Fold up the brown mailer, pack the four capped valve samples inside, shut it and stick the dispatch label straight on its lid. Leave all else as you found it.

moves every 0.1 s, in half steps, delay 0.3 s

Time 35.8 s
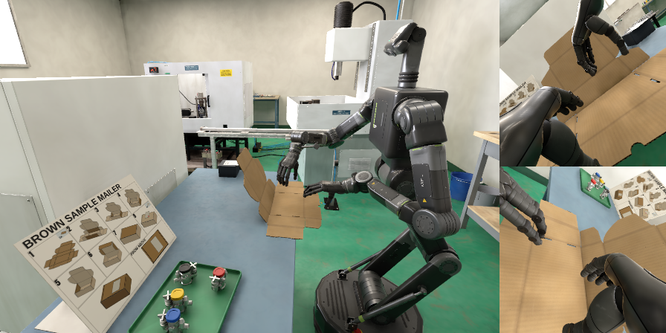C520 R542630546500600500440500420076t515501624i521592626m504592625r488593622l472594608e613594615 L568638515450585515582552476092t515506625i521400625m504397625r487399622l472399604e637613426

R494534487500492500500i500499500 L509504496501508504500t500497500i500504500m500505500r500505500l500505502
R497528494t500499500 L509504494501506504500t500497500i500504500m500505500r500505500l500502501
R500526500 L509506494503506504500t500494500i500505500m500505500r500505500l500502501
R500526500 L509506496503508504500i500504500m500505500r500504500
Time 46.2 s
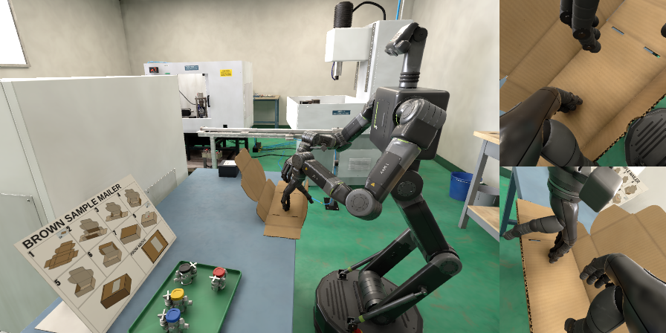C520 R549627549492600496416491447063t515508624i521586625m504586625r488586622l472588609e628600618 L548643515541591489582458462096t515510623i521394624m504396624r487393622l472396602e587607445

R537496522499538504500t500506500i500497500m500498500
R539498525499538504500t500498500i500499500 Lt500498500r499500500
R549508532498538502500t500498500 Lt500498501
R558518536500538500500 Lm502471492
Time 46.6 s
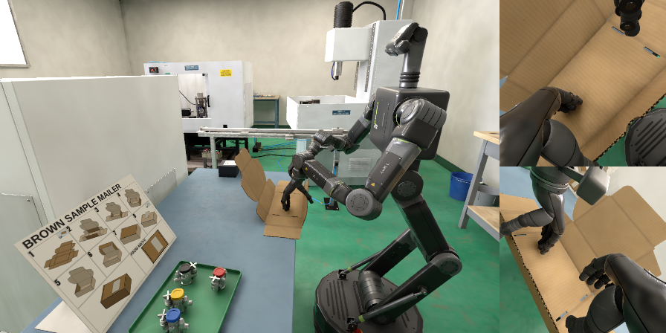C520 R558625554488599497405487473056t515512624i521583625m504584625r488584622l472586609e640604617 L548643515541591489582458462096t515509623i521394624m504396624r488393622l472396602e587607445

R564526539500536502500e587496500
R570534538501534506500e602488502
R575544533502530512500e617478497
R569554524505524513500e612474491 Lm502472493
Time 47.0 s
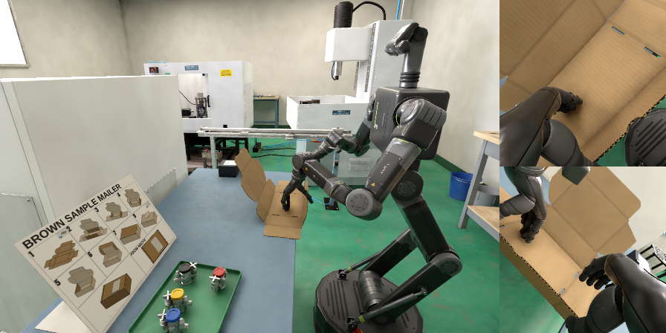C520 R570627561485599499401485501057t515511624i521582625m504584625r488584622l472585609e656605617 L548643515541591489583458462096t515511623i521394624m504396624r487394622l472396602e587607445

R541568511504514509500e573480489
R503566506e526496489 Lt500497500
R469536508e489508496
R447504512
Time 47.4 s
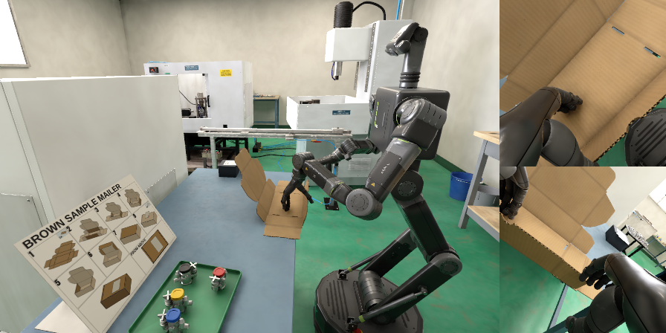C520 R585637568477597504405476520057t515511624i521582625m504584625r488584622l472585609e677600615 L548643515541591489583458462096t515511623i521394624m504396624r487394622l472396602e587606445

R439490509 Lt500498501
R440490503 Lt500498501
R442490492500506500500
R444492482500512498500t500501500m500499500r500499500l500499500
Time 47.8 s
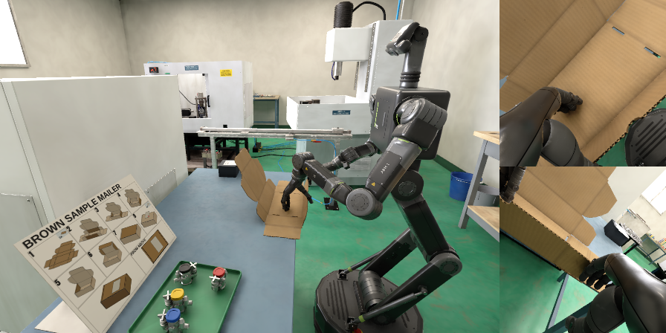C520 R579643570476597505405476521057t515511624i521582625m504583625r488584622l472585609e671603614 L548643515541591489583458462096t515509623i521394624m504397625r487394622l472396602e587606445

R448492469499516494500
R454490460496516491500t500503500i500498500m500497500r500497500l500497500
R459490455495512487500t500505500i500497500m500499500e436530441
R467492453495504487500t501513499i500493500m500498500r500496500l500497500
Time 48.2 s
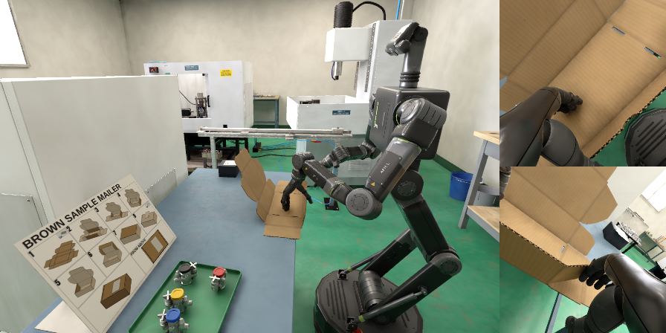C520 R567641568477597506406477526056t515511624i521581625m504583625r488583622l472585609e660611605 L548643515541591489583458462096t516508623i521394624m504397625r487394622l472396602e587607445

R479496455498494490500t501522496i500489498m500494499l500498500
R490500459499486496500t501521496i500489498m500493499r500495500l500496500 Lm501471492
R496502468500484500500t502519495i500488498m500492499r500493500l500493500
R498500476500486500500 Lt500503500
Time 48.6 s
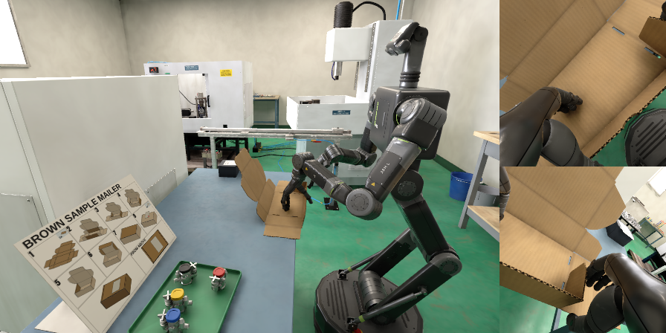C520 R560639558486599504407485533043t516520624i520576625m504580625r488580622l472581609e649616595 L548643515541591489583458462096t516508623i521394624m504397625r487394622l472396602e587606445

R496500480500488500500t503510498 Lt500504500r501499500
R497500482498490500500t502508498i500496499 Lt500504500
R497500486498492500500t502505499
R500500488500492500500t502514495i500490498m500492499r500495500l500495500
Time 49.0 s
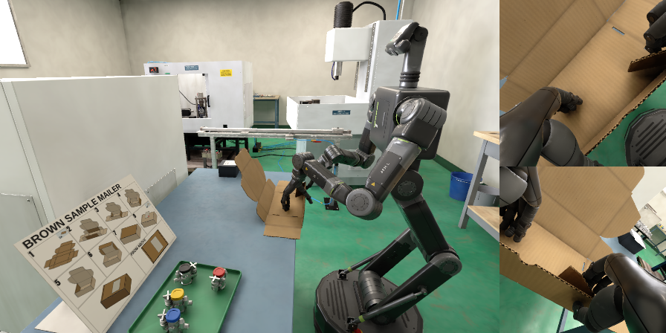C520 R561640552487599504404486523018t515535621i520565624m504572624r488573622l472575609e648616594 L548643515540591489583459462096t515509624i521394624m504397624r487394622l472396602e587606445

R500502490500492500500t502514495i500489498r500493500l500493500
R499502492500492500500t502514495i500490498m500492499r500492500l500492500
Rt502510497m500495500r500493500l500494500
R497502494t502505499i500493499m500498501r500495500l501495500
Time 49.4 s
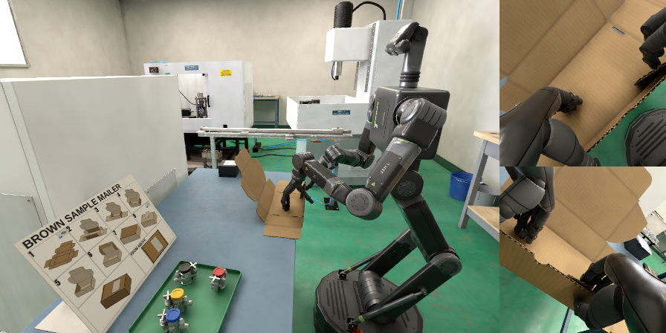C520 R561640549487599503402486517008t515541620i520560623m504567623r488570622l472571609e648616595 L548643515540591489583459462096t515512623i521394624m504397624r487394622l472396602e587606445

Rt501500501i500496499m500500501r500496500l501496500
Rt501497502i500498500m500502501 Lr501499499
Rt501495502i501500500m500503501l500499500 Lt499500500
Ri501499500m500501501r500498500l500498500
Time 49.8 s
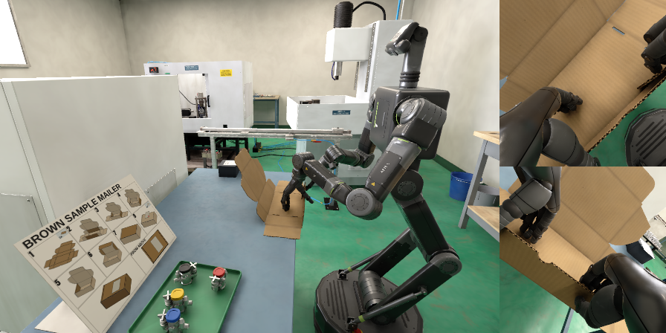C520 R561640548486599503402486515006t514540621i520560624m504561624r488561622l472563609e648616595 L548643515540591489583459462096t516512623i521394624m504397624r487393622l472396602e587606445

R496500503t500499500i500499500r500499500l500499500 Lm501471493
R495498507500500502500t500502499m500498499r500501500l500501500 Lr499500501
R494498511501498504500i499501500m500500499r500502500l500502500 Lt499498501
R492498514501498504500t499500500i500502500m500501500r500503500l500503500
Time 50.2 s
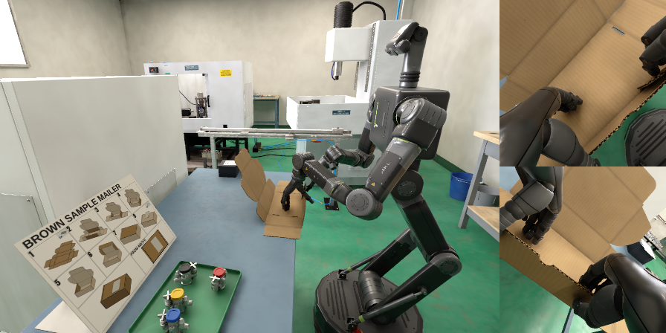C520 R561640548486599502402486514012t515536623i521561625m504564625r488559622l473561609e648616595 L548643515540591489583459462096t516513622i521394624m504397624r488393621l472396602e587607445

R491498516501500504500t499501500i500500499m500501500r500501500l500501500 Lr499501500
R490498514499500506500t499501499i500500499m500501500r500501500l500501500
R492498514t499499499i500503500m500505500r500504500l500504500 Lt500501500
R492498514501498504500t499488500i500512501m500511501r500509500l500511500
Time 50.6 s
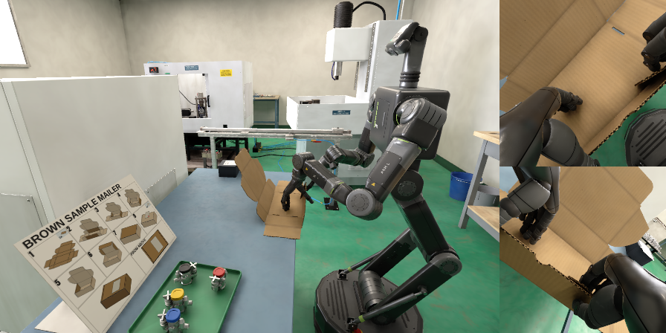C520 R561639549484599502402483513014t516534623i521563625m504563624r488561622l473563609e649615598 L548643515540591489583459462096t515512623i521394624m504397625r488392622l472396602e587606445

R492496524501492504500t499492501i500507501m500505501l500508500
R496494543500480502500t499486501i500512500m500508501r500510500l500510500e507468572
R499492559500470500500t500490501m500506500r500509500l500508500e509446602
R500492567500464500500t501493500i500505500
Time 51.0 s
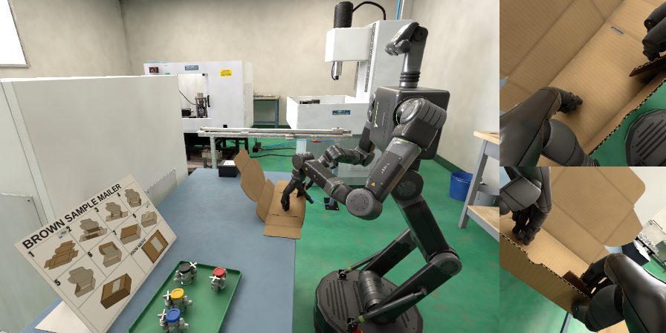C520 R560639552480598502403480512029t515527623i521570625m504571625r488567622l473570609e650613602 L548643515540591489583459462096t515513623i521394624m504396625r487393622l472396602e587606445

R492492565498462500500t501500500i500498500m500501500r500501500l500501500 Lt500498501
R478494555494464501500m500498500 Lm501472493
R462496548491466504500t500504500i500496500m500496500r500496500l500496500 Lt501498501
R457498544491464504500t500504500i500499500m500499500
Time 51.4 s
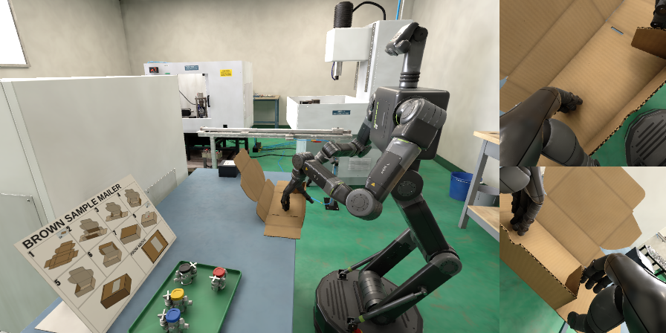C520 R560637565479598498403479490047t515516624i521579625m504577625r488577622l472579609e652599623 L548643515540591489583459462096t515513623i521394624m504396625r487393622l472396602e587607445

R459498544490464502500t501512499i500496500m500498500r500496500l500496500
R461498542490466502500t500503500m500497500
R461500540491470504500t500503500m500498500r500496500l500496500e450420540 Lt500498501
R462504536494478503500t499497500i501500500m500500501r500499500l500500499e450434527
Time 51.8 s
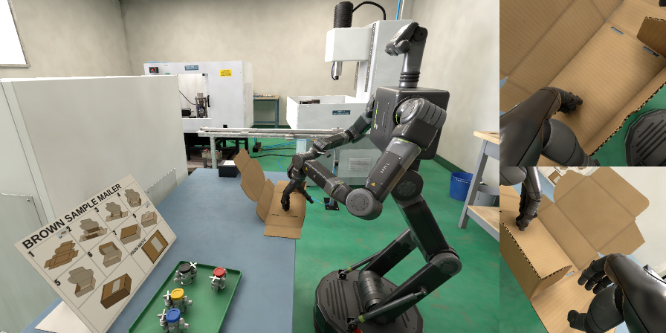C520 R553636575479597487409475466039t515521624i521575625m504574625r488574622l472576609e646583637 L548643515540591489583459462096t515513623i521394624m504396625r487393622l472396602e587607445

R465510529496484503500i500499500m500499500r500498500l500498500e461462511
R466512525496484501500t501511498i500494499m500497499e471490499
R464512525498484502500t500500501i500499501m500498500r500498500
R449520530499478504500t500501501i500497501m500496501r500498500l500497500e478552469 Lt499499500
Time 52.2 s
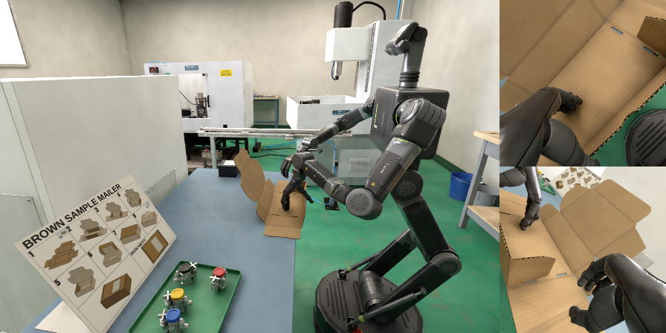C520 R546636583480595478418471450033t515524624i521572625m504573626r488570622l472573609e636571643 L548643515540591489583459462096t516512623i521394624m504397625r487393622l472396602e587607445

R434528539497472505500t500503500i500498500m500498500r500496500l500496500e462572450 Lm502472493
R430532541495470505500t500502500i500496500m500497500l500497500e440562442
R432530541497470505500t500503499i500497499l500498500e422540441
R433528533497474505500t500510497i500493498m500496499e410522439
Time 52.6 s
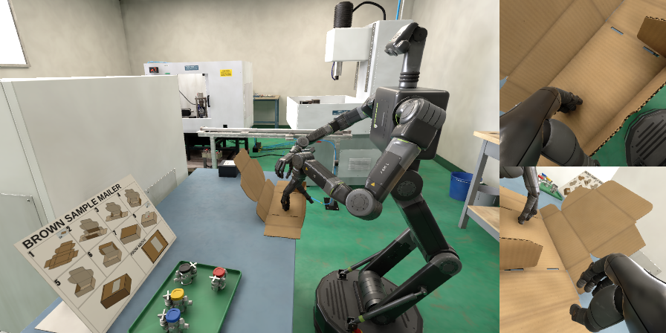C520 R537640589481595474427469440027t515527624i521569626m504569626r488568622l472570609e630579637 L548643515540591489583459462096t515511623i521394624m504396624r487393622l472396602e587607445

R432526506498486502500t500501500i500498500m500499500
R435522479t500506498i500496499m500498499
R456514457t500494502i500503501m500501500
R481504451504502499500l500499500 Lt499500500m502472493
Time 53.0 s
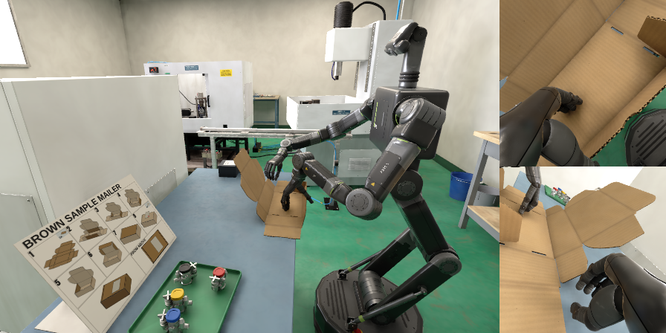C520 R523646596484593466441463428014t515534622i521562624m504565625r488565622l472567609e612586624 L548643515540591489583459462096t515512623i521394624m504397624r487393622l472396602e587607445

R512488463504510499500t500498501i500501501m500500501 Lt500501500
R533474480506518497500t500499501i500500501m500498501r500499500
R543466490503522495500t500503500i500499500m500499500 Lt500499500
R544466486503524495500t500509498i500495499m500498499r500497500l500497500e556462561
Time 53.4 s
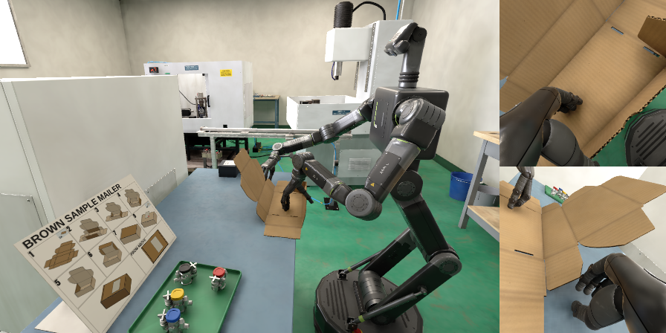C520 R516647587484593467441464428020t515530624i521564625m504566625r488565622l472567609e609587621 L548643515540591489583459462096t515512623i521394624m504397624r487393622l472396602e587607445

R540474474507524495500t501519494i500490497m500495498e538450554 Lt500498500m502473493
R534478463509524494500t502518494i500490497r500495500l500495500e520448543
R526486454506520497500t502518492i500490496m500494498e509462527 Lt500498500
R520488452502518500500i500492497r500496500l501496500e508488511
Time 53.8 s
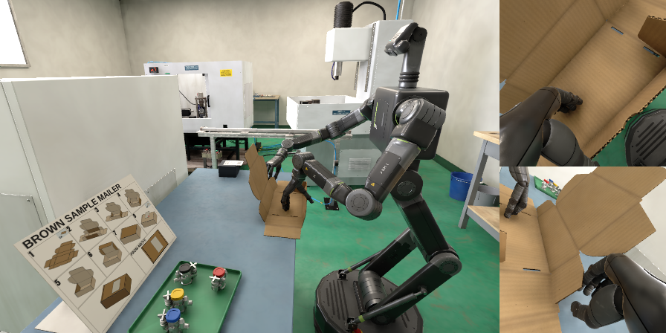C520 R526641585482595474428469437011t515537623i521561625m504564625r488563622l472565609e621579634 L548643515540591489583459462096t515512623i521394624m504396624r487393622l472396602e588607445

R513492449499516504500t501503499i500496499m500499500r500497500 Lt500497501
R508496444495514507500t500494503i500501501m500503502l500498500 Lt500497501
R501502441496516509500t500490504i500502501r500498500l500498500 Lt500496501
R492506445498522511500l500498500
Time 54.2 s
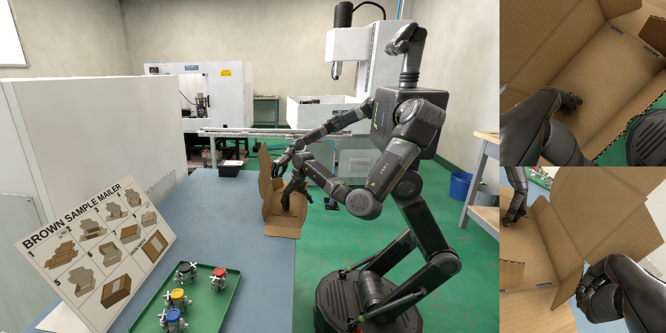C520 R532638576479596481420472447000t515548619i521556624m504557623r488558622l472560609e624576637 L548643515540591489583459462096t515511623i521394624m504397624r487393622l472396602e587607445

R482512448500528510500t500503499i500498499m500498500r500498500 Lt500497501
R475516452499532508500t502517493i499491497m500495498 Lm502474494
R475520464499532508500t503525488i499486495m500494497 Lt500498500
R475524476501528508500t503519491i499489496l500499500 Lt500498500
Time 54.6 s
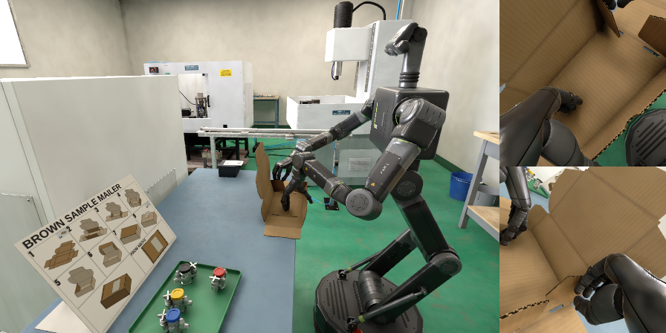C520 R532637564469593482416464459004t515539623i521557624m504560625r488556622l472558609e629593626 L548643515540591489583459462096t516509623i521394624m504396624r487393622l472396602e587607445

R479528484501524508500t502508496i500493497m500499500 Lm502474494
R479528486501522506500t500487505i500502502m500502503r500502500l500501500 Lt500498501
R500508498501516504500t500490503i500503501m500504502l500503500
R524478518t500494502i500502501 Lm502474494
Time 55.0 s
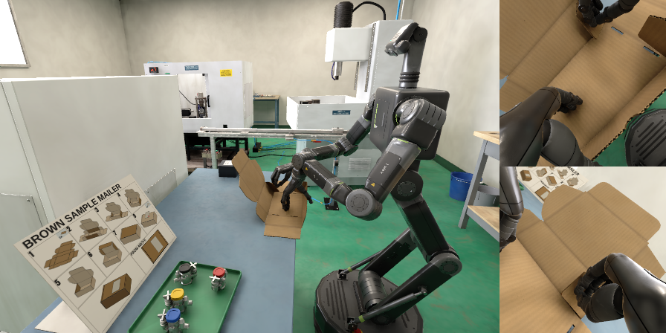C520 R527641557460591488412458477000t515549620i521555624m504555622r488555622l472557609e633608609 L548643515540591489583459462096t516508623i521394624m504396624r487393622l472396602e587607445

R534468541t500498500r500502500
R528476552t500497500i500502500l500502500 Lt499498500m501475494
R519486558t500492501i500505500m500503501r500505500l500505500
R515490558t500492501r500505500
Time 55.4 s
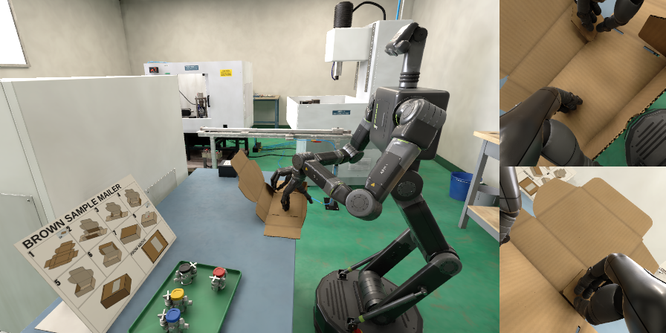C520 R529639558456590492412456485003t515540623i521557625m504559625r488557622l472559609e639610608 L548643515540591489583459462096t516509623i521394624m505396624r487393622l472396602e587607445

R508494543t500495501 Lt499499500
Lm501475495
hold
hold
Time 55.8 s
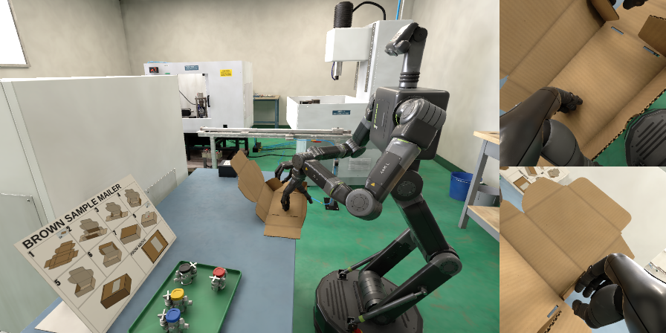C520 R534636570456590492412456485014t515532624i521562625m504562625r488562622l472564609e644604617 L548643515540591489583459462096t516509623i521394624m504396624r487393622l472396602e587607445

hold
hold
R496502501
R494504501
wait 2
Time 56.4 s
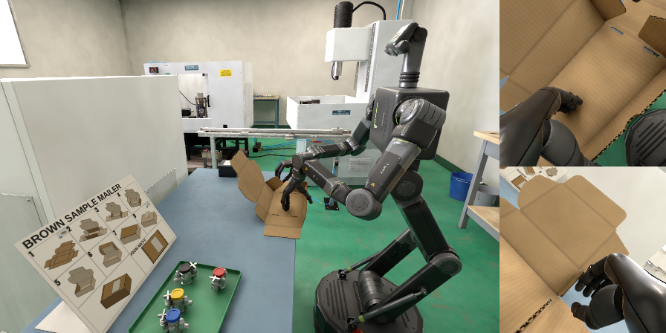C520 R534636571457590492411456485016t515531624i521562625m504562625r488562622l472564609e644604617 L548643515540591489583459462096t515509623i521394624m504397625r487393622l472396602e587607445

R496500499
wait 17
Lt500499501
hold
Lt500498500
hold
hold
hold
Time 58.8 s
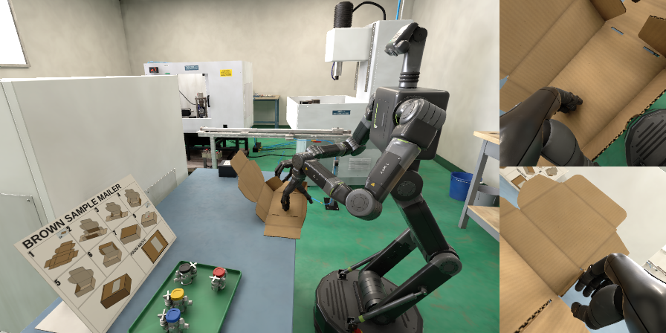C520 R534636571457590492411456485016t515531624i521562625m504562625r488562622l472564609e644604617 L548643515540591489583459462096t516509623i521394624m504397625r487393622l472396602e587607445

Lm502475494
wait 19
Lm501475495
hold
hold
hold
hold
hold
hold
hold
hold
hold
hold
Lm501474494
R507504503500502500500t500497500i500503500m500503500r500503500l500503500
R530508509500506502500
R549512513501508504500t500496500i500504500m500505500r500504500l500505500e564504494
R554514515501510504500t501496500i500504500m500504500r500504500l500504500
R552514517501510504500t501496500i500504500m500504500r500504500l500504500
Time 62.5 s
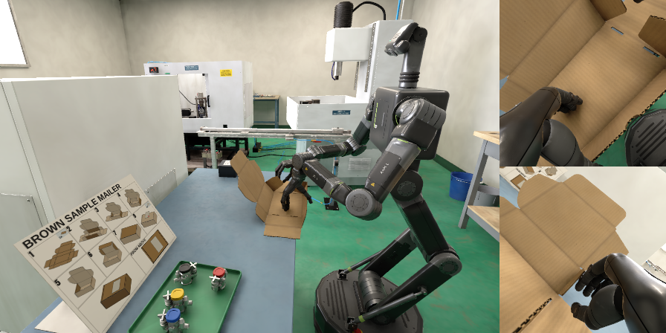C520 R537637572456589493411455487020t514529624i521564625m504564625r488565622l472567609e648605617 L548643515540591489583459462096t516508623i521394624m504397625r487393622l472396602e587607445

R554514516501510504500t500495500i500504500m500504500r500505500l500504500
R554514515499510504500t500496500i500503500m500504500l500504500
R552514515499510504500t500495500i500505500m500505500r500505500l500505500
R552516515501510504500 Lm502475494
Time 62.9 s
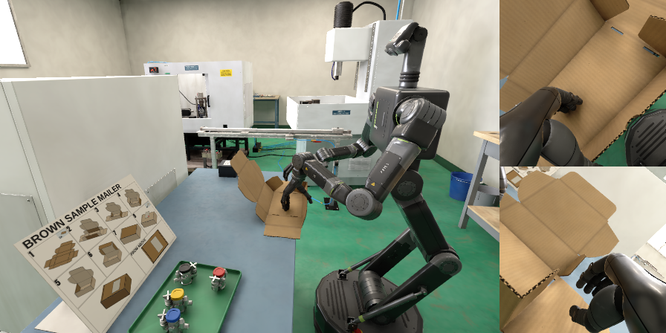C520 R549640576453588497412452493029t515525624i521569625m504569626r488570622l472572609e664606614 L548643515540591489583459462096t516508623i521394624m504397625r487393622l472396602e587607445

R551518511501512504500t500494500i500506500m500505500r500505500l500505500
R548520507501512504500t500496500i500503500
R546522508501512506500t500494500i500505500m500506500r500506500l500506500
R546524508501512506500t500497500m500503500r500503500l500503500
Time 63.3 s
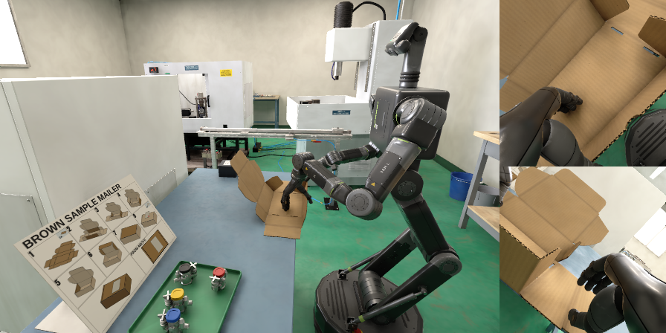C520 R561643579449586500414449500040t515519624i521575625m504575626r488575622l472577610e679606605 L548643515540591489583459462096t516508623i521394624m504397624r487393622l472396602e587607445

R548526507501512506500t500494500i500506500m500506500r500506500l500505500
R546526506501512506500t500497500i500503500m500503500r500503500l500503500
R544528506501512506500t500494500i500506500m500506500r500506500l501503500
R531538504501512506500t500497500i500503500m500503500r500503500l500503500
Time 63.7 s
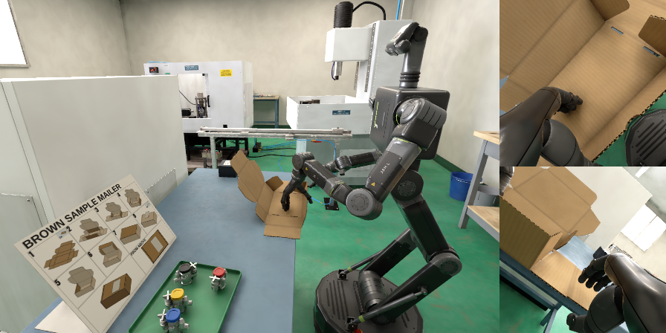C520 R572647580445584505417445507051t515514624i521580625m504580626r488581622l472583610e693605589 L548643515540591489583459462096t516508623i521394624m504396624r487393622l472396602e587607445

R513556504501508504500t500494500i500506500m500506500r500506500l500505499 Lm501475495
R498568502500506502500t500497500i500503500m500503500r500503500
R494570501500506502500t500493500i500506500m500506500r500506500l501504499
R496558501500504502500
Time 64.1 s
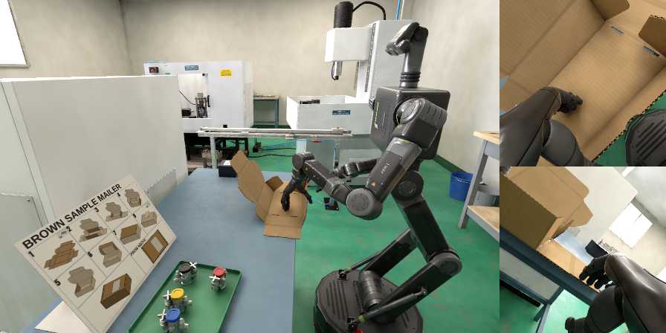C520 R579656582442581509420442513062t515509624i521586625m504586626r488586622l472588609e698605567 L548643515540591489583459462096t516508623i521394624m504396624r487393622l472396602e587607445

R496528501l500503499e487506486
R498506500e506500519
R498500500e511498524
Re508498519
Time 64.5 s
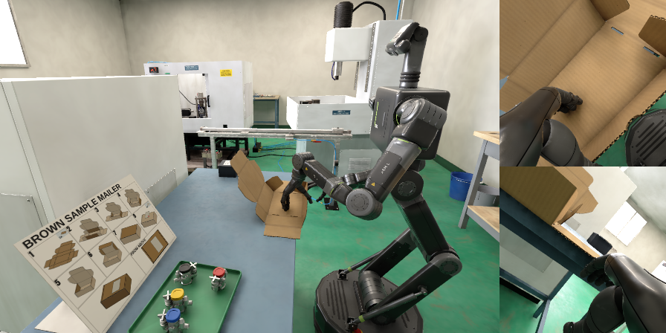C520 R579667582441580511421440515074t515502624i521591626m504591626r488592622l473592608e691608556 L548643515540591489583459462096t516509623i521394624m504397625r487393622l472396602e587607445

Re507498517
Re507498517
Re507498517
Re505498517
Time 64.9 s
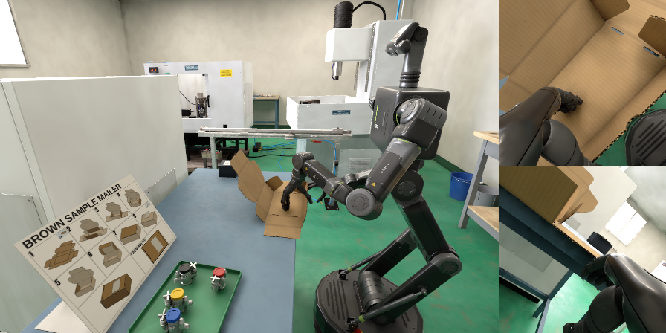C520 R579667582441580511421440515075t515502624i521591626m504592626r488592622l473593608e693608561 L548643515540591489583459462096t516509623i521394624m504397625r487393622l472396602e587607445

Re505498517
Re505498517
Re506498519
Re506498519
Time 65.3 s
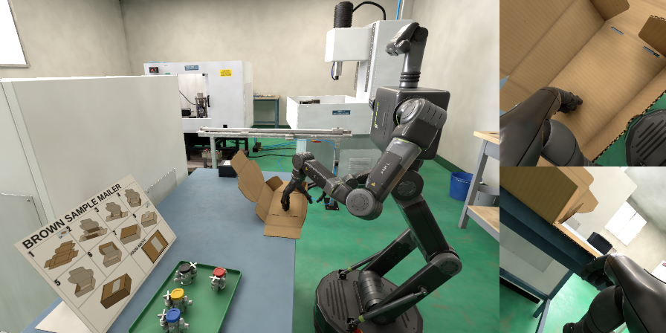C520 R579667582441580511421440515075t515502624i521591626m504592626r488592622l473593608e694608564 L548643515540591489583459462096t516509623i521394624m504397625r487393622l472396602e587607445

Re504498522
Re505498526
R496500501e503496528
Re504496532
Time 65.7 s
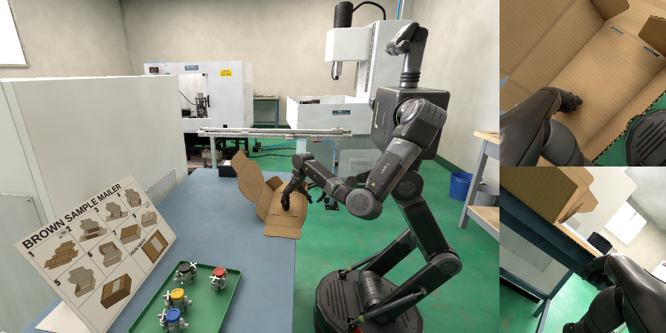C520 R579667582441580511421440515075t515502624i521591626m504592626r488592622l473593608e694608568 L548643515540591489583459462096t516509623i521394624m504397625r487393622l472396602e587607445

Re503496538
Re500496547
Re498494555
R496500501e494492566
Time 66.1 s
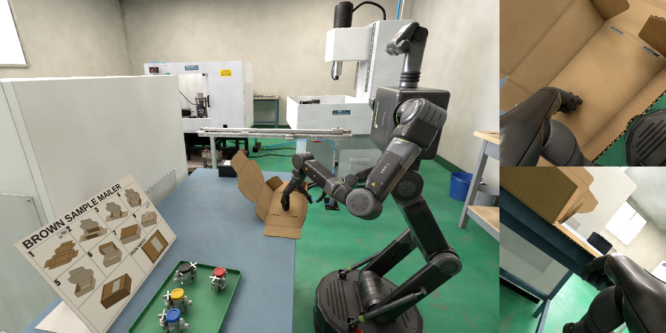C520 R579667582441580511421440515075t515502624i521591626m504592626r488592622l473593608e694607575 L548643515540591489583459462096t516509623i521394624m504397625r487393622l472396602e587607445

Re486490576
R494506501t500498500i500502500m500502500r500502500l500502499e479492573
R490522502500502500500e472502546
R482534503
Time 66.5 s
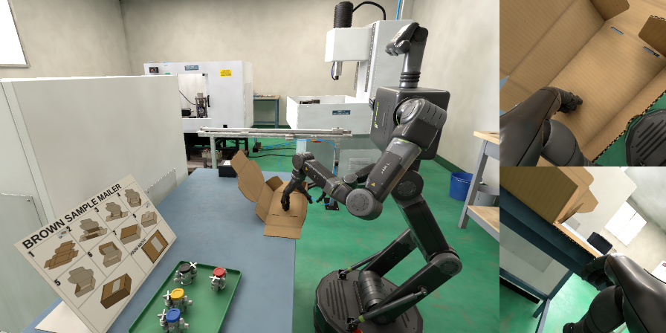C520 R579667582441580511421440515075t515502624i521591626m504592626r488592622l473593608e692606588 L548643515540591489583459462096t516509623i521394624m504397625r487393622l472396602e587607445

R472524503500502500500 Lt499499500m501474494
R469506506l499503499
R479484510500500500500
R494466511
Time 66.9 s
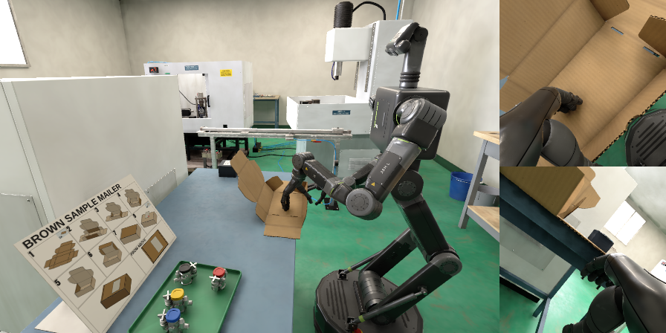C520 R576672583441580512422440516079t515500624i522593626m503593626r488594622l473592608e686608594 L548643515540591489583459462096t516509623i521394624m504397625r487393622l472396602e587607445

R500456510
R499450508m501500500
R497444507 Lm502474494
R496438501e525484502
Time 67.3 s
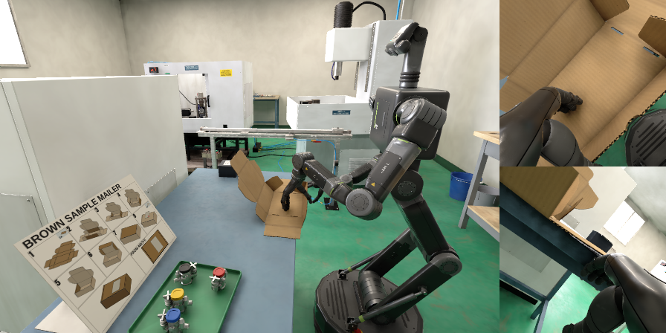C520 R574666585441580512422440516079t515500624i522593626m504593626r488594622l472595607e688607593 L548643515540591489583459462096t515508622i521394624m504397625r487393622l472396602e587607445

R494436491500496498500m500501499
R491436483500494498500
R490438479500492498500
R489442476500494498500m500503500
